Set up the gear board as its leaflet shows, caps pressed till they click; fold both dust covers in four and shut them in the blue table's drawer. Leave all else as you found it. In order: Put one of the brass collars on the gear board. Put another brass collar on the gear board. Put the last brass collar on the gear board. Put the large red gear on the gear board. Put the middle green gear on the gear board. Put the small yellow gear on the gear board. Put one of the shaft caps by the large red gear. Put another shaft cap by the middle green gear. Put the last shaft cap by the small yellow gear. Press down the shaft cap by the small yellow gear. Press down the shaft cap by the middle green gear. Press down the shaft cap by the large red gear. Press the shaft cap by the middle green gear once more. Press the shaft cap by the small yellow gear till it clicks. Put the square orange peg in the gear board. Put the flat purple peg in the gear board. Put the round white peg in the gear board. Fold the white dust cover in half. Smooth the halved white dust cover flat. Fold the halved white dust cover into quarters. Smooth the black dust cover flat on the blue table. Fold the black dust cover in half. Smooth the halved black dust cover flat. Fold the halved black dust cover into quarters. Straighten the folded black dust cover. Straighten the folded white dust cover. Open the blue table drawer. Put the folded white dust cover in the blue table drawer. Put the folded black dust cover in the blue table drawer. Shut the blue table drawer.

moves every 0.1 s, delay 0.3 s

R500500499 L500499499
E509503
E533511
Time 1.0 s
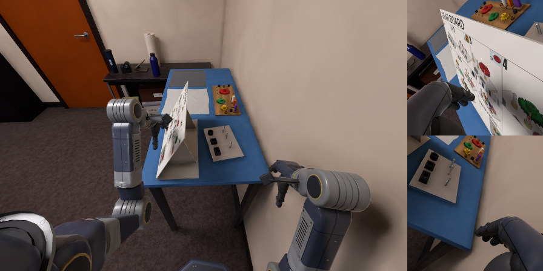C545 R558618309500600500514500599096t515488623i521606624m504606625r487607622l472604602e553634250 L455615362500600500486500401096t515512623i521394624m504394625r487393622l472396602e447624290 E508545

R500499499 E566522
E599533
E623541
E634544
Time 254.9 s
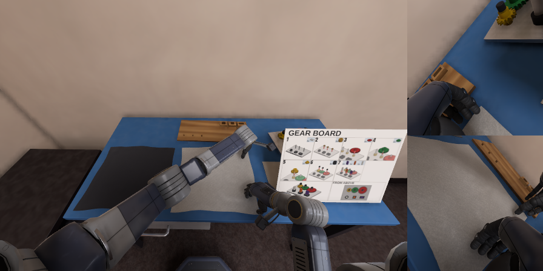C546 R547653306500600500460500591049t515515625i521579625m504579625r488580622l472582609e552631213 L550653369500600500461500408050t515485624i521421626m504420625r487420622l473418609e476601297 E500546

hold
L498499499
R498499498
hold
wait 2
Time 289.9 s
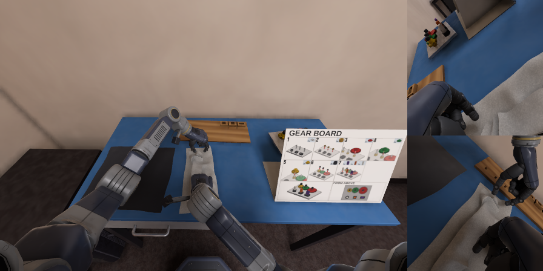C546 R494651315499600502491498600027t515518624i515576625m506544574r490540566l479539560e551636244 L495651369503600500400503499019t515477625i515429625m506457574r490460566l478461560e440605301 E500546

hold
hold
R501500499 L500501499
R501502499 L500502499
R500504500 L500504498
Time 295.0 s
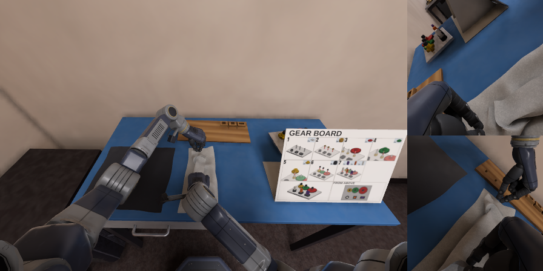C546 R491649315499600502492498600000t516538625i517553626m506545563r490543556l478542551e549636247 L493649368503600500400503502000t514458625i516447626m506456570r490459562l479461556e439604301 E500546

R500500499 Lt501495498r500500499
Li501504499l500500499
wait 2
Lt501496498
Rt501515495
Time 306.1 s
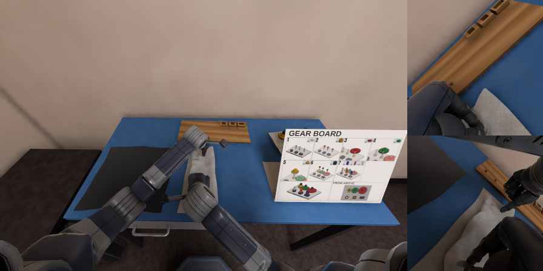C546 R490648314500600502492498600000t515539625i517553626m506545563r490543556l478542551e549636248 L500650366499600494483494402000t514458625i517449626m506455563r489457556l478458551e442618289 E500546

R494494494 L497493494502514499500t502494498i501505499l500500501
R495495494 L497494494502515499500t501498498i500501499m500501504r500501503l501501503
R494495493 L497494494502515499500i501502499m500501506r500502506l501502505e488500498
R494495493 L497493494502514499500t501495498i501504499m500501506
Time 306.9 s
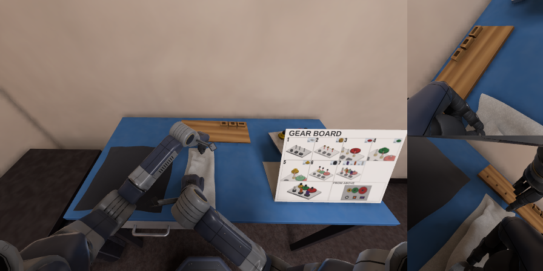C546 R486644310499600502492498600000t515539625i517553626m506545563r490543556l478542551e546635251 L498644363500600500448500414000t514459624i517447626m506457569r490459561l479460556e434619286 E500546

R495499497500491500500 L498494493499514500500
R497499498500492500500 L498495494499512500500
R499499498500495500500 L499497495500509500500
R499499499500497500500 L499498496500505500500t501495498
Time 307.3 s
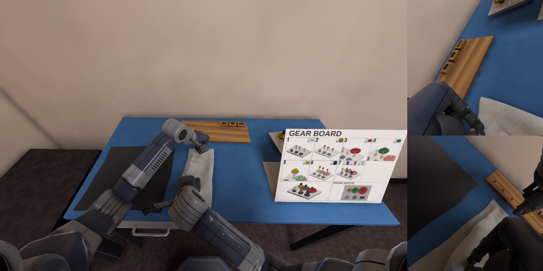C546 R482643308500600501482499598000t515539625i517553626m506545563r490543556l478542551e546635251 L497641360499600500430500428000t514459624i517448626m506456569r490459561l478460555e431617287 E500546

hold
R500500499
Li501503499
hold
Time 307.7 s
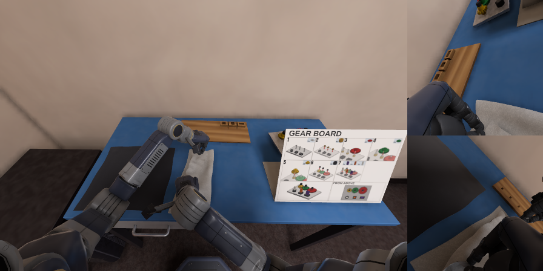C546 R482643308500600501475499597000t515539625i517553626m506545563r490543556l478542551e546635251 L496640358499600500423499437000t514459624i517449626m506456568r490459561l478460555e430617287 E500546

Lt501495498
R501500499 Lt501496498i500501499
R502501499 L499499500500498500500m500500501r500500501l501500501
R504502500 L497500501500495500500i500500499
R507504501 L495500502500491500500
R509505501 L493500503500488500500
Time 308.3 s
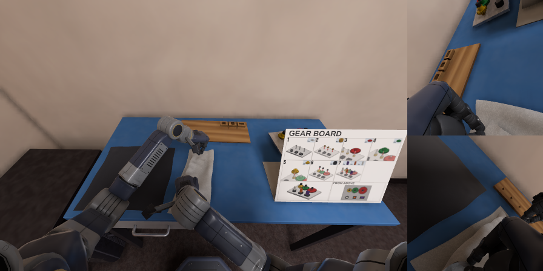C546 R482643308500600501475499597000t515539625i517553626m506545563r490543556l478542551e546635251 L496640359499600500423499436000t514461624i518451625m506456569r490459561l478460555e430617287 E500546

R510506502 L491501504500486500500m500500499r500500499l500500499
R511508502 L490503504501485500500
R511509502 L489503504501486500500
R510509502501501500500 L488503504500487500500
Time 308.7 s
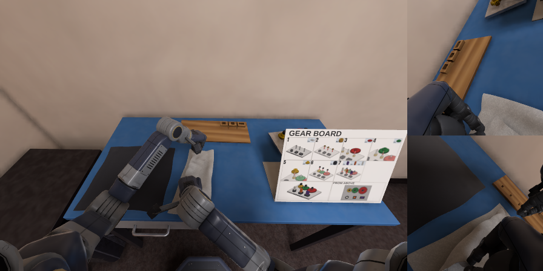C546 R485646309500600501475499597000t515539625i517553626m506545563r490543556l478542551e549636248 L493641360500600499435499424000t514462624i518451625m506456569r490459561l479460556e431619286 E500546

R510508502501502500500 L488504504500487500500
R510509502500502500500 L488505504500488500500t500495498
R510509502500503500500 L488505503500490500500i500499500
R509509502501504500500 L488506502500492500500e496502497
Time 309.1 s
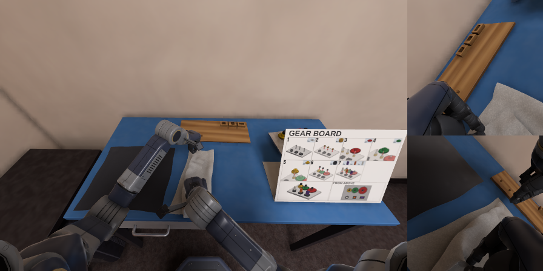C546 R490650310500600502476498597000t515539625i517553626m506545563r490543556l478542551e552636243 L488643363500600500453500412000t514462624i518451625m506456568r490459561l478460555e431621283 E500546

R508508502501504500500 L489506502500494500500
R506507502500504500500 L490505502500496501500i501498500
R504505501500503500500 L493504501500497501500
R503503500 Li500498500
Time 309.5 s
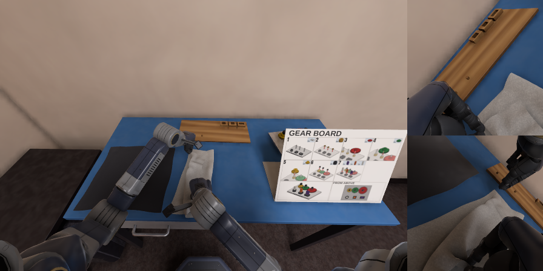C546 R494654312500600502482498598000t515539625i517553626m506545563r490543556l478542551e555636240 L482645364500600500465500406000t514462624i518451625m506456568r490459561l478460555e430622281 E500546

L499501499i500498500
Li500498500
Lt500496499i500498500
Li500498500
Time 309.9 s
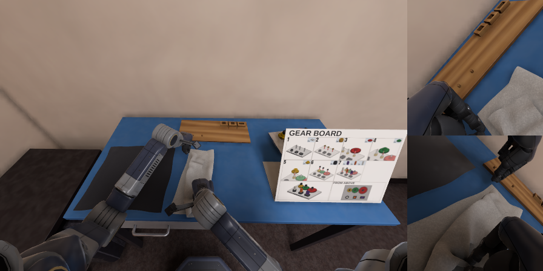C546 R495655312500600502484498599000t515539625i518553626m506545563r490543556l478542551e555636239 L480646365500600500467499406000t514461623i519451625m506456568r490459561l478460555e430622280 E500546

Rt501513495i501487495m500500501 Li500498500
Rt500501498i499500499m500499504r500500503l501499502 Li500498500
Rt500483500i498518501m500500507r500496505l501498505 Li500498500
Rt501476500i499527500m500499509r500499506l501498508 Li500498500
Rt500478500i499524499r500499504 Li500498500
Rm500499504 Li500498500
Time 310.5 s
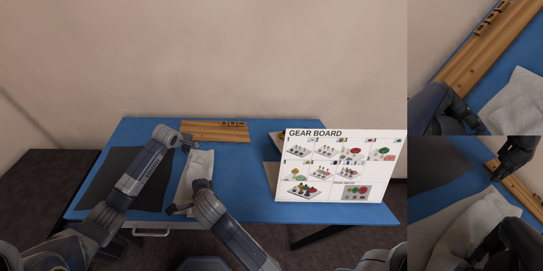C546 R495655312500600502484498599000t515535624i516557626m506544567r490542559l479540553e555636239 L480647365500600500467499406000t514462624i519451625m506456568r490459561l478460555e430622280 E500546

Rr500500502 Li500498500
Ri500501500r500500502l500500501 Li500498500
Rr500500502 Li500498500
Rr500500502 Li500498500
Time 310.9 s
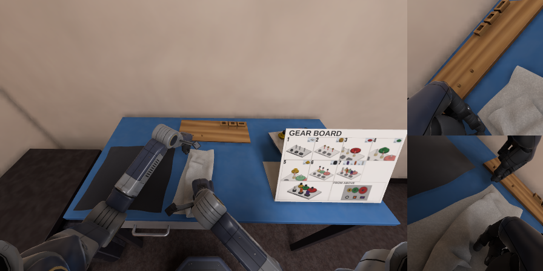C546 R495655312500600502484498599033t515514624i515580625m506543574r490541563l479539559e555636239 L480647365500600500467499406000t514462624i519451625m506456568r490459561l478460555e430622280 E500546

Li500498500
Rr500499501 Li500498500
Li500498500
Li500498500
Li500498500
Li500498500
Li500498500
Li500498500
Li500498500
Li500498500
Li500498500
Li500498500
R500499499 Li500498500
R500497499 Li500498500
R500495499 Li500498500
R501492499 Li500498500
R501490499 Li500498500
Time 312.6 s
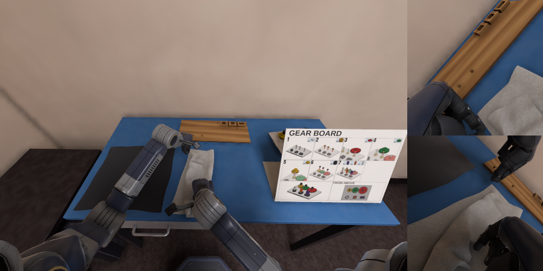C546 R495654312500600502484498599034t515513624i515581625m506543574r490540566l479539560e555636240 L480647365500600500467499406000t514462624i519451625m506456568r490459561l478460555e430622280 E500546

R500489500 Li500498500
R500491499 Li500498500
R500495499 Li500498500
Li500498500
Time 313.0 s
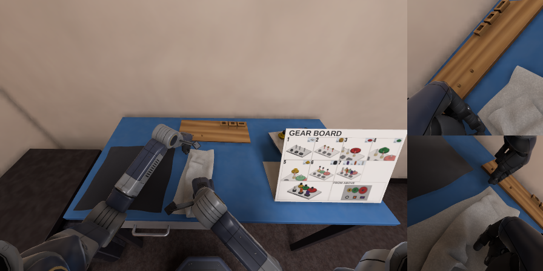C546 R495651312500600502484498599034t515513624i515581625m506543574r490540566l479539560e554636241 L480647365500600500467499406000t514462624i519451625m506456568r490459561l478460555e430622280 E500546

Li500498500
Li500498500
Li500498500e497498501
Li500498500e489493504
Li500498500e481488508
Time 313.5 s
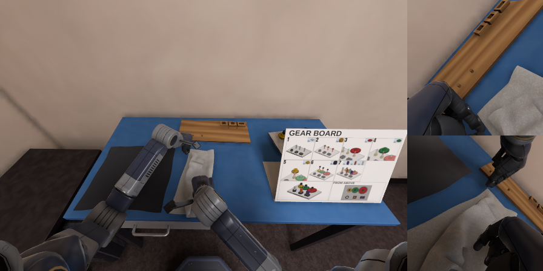C546 R495650312500600502484498599034t515513624i515581625m506543574r490540566l479539560e553636242 L480647365500600500467499406000t514462624i519451625m506456568r490459561l478460555e430622280 E500546

Li500498500e479485510
Li500498500e479483510
L501498499i500498500e479481511
Li500498500e480479511
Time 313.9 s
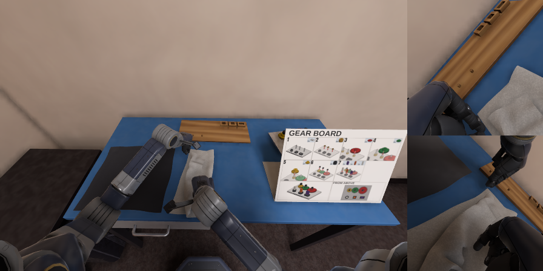C546 R495650312500600502484498599034t515513624i515581625m506543574r490540566l479539560e553636242 L480647365499600500467500406000t514462624i519451625m506456568r490459561l478460555e423618283 E500546

Li500498500e481478511
L500500499i500498500e487483508
Li500498500e489486507
Li500498500
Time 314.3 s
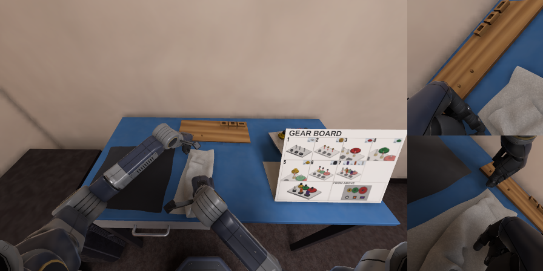C546 R495650312500600502484498599034t515513624i515581625m506543574r490540566l479539560e553636242 L480647365500600500467500406000t514462624i519451625m506456568r490459561l478460555e416611287 E500546

L501499499500500499500i500498500
Li500498500
Li500498500
R500497499 L500497499i500498500
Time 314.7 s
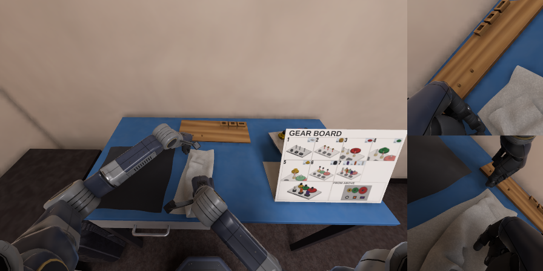C546 R495650312500600502484498599034t515513624i515581625m506543574r490540566l479539560e553636242 L480647365500600500467500406000t514462624i519451625m506456568r490459561l478460555e413607288 E500546

R500492499e499492501 L500492499i500498500e500492501
R500485499e499484500 L500485499i500498500e501484501
R501479499e499480500 L501479499i500498500e501479501
R501475498e498480503 L501475498i500498500e501478502
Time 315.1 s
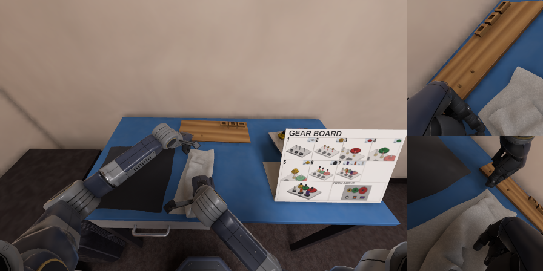C546 R495649312500600502484498599034t515513624i515581625m506543574r490540566l479539560e553636242 L480646365500600500467500406000t514462624i519451625m506456568r490459561l478460555e413607288 E500546

R501475499e498480504 L501474499i500498500e500478502
R500478500e499480502 L500478499i500498500e501480501
R500480499e499480500 L500480499i500498500e501480500
R501480499e499480500 L500480499i500498500e501480501
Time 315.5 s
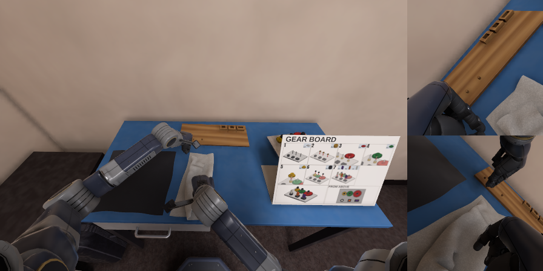C546 R495648312500600502484498599034t515513624i515581625m506543574r490540566l479539560e553637243 L480645365500600500467500406000t514462624i519451625m506456568r490459561l478460555e413608289 E500546

R501480499e500480501 L501479499i500498500e501480501
R501480499e500480501 L501479499i500498500e501480501
R501481499e500480500 L501480499i500498500e501480501
R500481499e499480500 L500480499i500498500e501480501
